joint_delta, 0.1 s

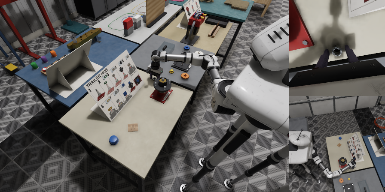R joints 56 86 -92 89 -94 88 -69, 789 -113 12, 0 0 -100, 98 20 0, 51. Torso joints 599. Base. Camera 192 643 944, 44 -47 -77, -73 -68 0

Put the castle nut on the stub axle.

R500499499500499499502470 B500500500
